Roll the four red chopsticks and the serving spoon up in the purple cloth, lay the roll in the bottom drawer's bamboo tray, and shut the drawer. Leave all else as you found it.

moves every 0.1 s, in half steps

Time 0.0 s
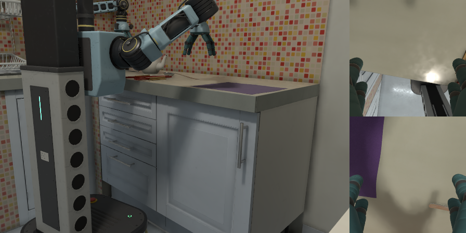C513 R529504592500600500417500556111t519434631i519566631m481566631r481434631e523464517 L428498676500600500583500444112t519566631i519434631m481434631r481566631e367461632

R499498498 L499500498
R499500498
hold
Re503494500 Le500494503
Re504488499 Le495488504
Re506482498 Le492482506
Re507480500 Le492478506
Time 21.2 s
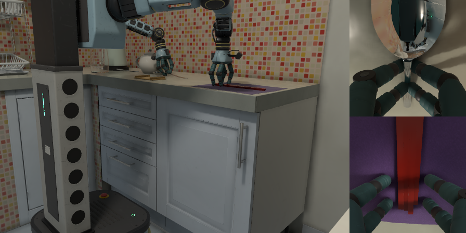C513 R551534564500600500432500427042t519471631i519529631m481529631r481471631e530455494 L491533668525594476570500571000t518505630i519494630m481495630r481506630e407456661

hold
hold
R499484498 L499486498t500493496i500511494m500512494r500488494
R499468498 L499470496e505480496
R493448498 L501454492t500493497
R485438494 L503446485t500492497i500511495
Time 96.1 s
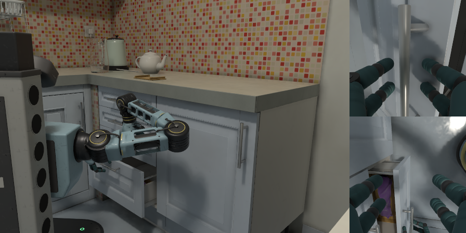C513 R457610565511599512430517430063t519460631i519540631m481540631r481460631e503578508 L410653622551569552549427549035t518526631i519474631m481474631r481526631e311589575

L565502569e581508501
L551502554503500498500e566508497
L539500541503500498500e556506498
L529500531t501502500r500503501
L525498526
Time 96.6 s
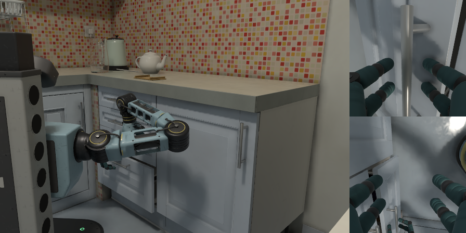C513 R457610565512599512430517430063t519460631i519540631m481540631r481460631e503578508 L420654633552567552548426547036t519527632i519474631m481474631r481527631e325590575

L524498525r500502501
L524498525t500502500
L521500524t500502500
L520498523t499500500r500501500
L513498513t500498500r500498499
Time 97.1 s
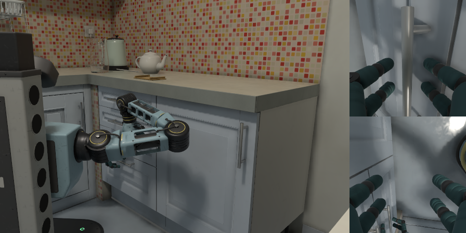C513 R457610565512599512430517430063t519460631i519540631m481540631r481460631e503578508 L425654638552567552548426547035t519526631i519474631m481474631r481525631e333592573

Lt500498500
hold
hold
Lr500503501
Lt500503501r500504501
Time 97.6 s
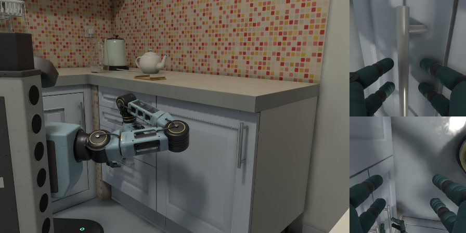C513 R457610565512599512430517430063t519460631i519540631m481540631r481460631e503578508 L426653638553567553547426547033t519523631i519474631m481474631r481523630e334592573

Lt500504501
Lr500505501
Lt500505501
Lr500506501
Lt499506501
L499498498r500506501
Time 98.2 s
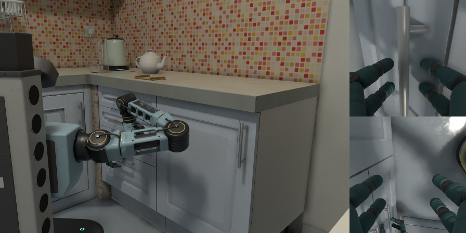C513 R457610565512599512430517430063t519460631i519540631m481540631r481460631e503578508 L426653638553567553547425547033t519524631i519474631m481474631r481524630e334592573

L493490490r500507501
L484476482t500506501
L470458470r500506501
L457446457t501500500r500500501
L447434447t500497500r500497500
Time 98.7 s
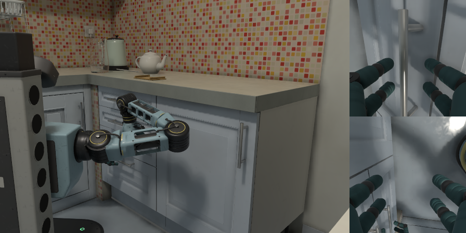C513 R457610565512599512430516430063t519460631i519540631m481540631r481460631e503578508 L422648634552567553548426547038t518529632i519474631m481474631r481529632e326588575

L444426442e420442503
L445428444t500493498i500509498m500509498r500490497e425442497
L451438449t500499499i500500501m500501500r500498499
L458452459i500499501m500499501
L470464470t500502501i500496501
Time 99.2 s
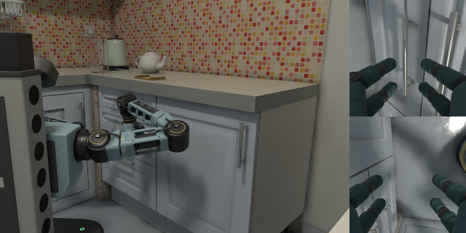C513 R457610565512599512430516430063t519460631i519540631m481540631r481460631e503578508 L411634623552567553547425547032t518525630i519477631m481477631r481524630e311577574

L482480483
L493490490m500499500r500501501
hold
hold
hold
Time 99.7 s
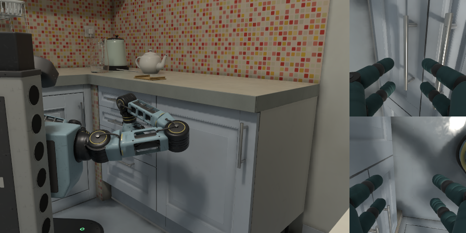C513 R457610565512599512430517430063t519460631i519540631m481540631r481460631e503578508 L409632621552567553548426547035t518526631i519474631m481475631r481526631e308576574

hold
hold
hold
hold
hold
